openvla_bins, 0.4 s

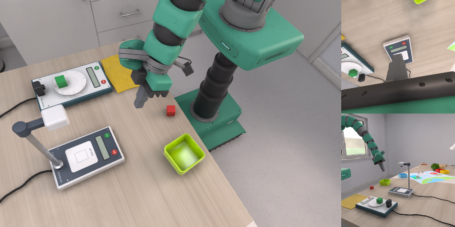R -84 -29 580, -40 67 63, 45 74 -50, 0. Camera 685, 11 -52 -85

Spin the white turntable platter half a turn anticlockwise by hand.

69 102 165 112 115 138 0
